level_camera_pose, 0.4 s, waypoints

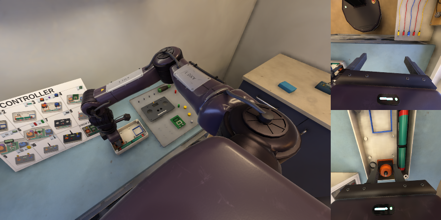R -242 618 291, 0 100 0, 58 0 -81, 39. L -396 413 -78, 0 100 0, -85 0 -53, 110. Base. Head -46 52. Camera 645, 0 78 62, 100 0 0
R439654323500600500558500419039 L401603230500600500415500447110 B500500500 E500500

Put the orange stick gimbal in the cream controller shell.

R439655323500600500558500419054
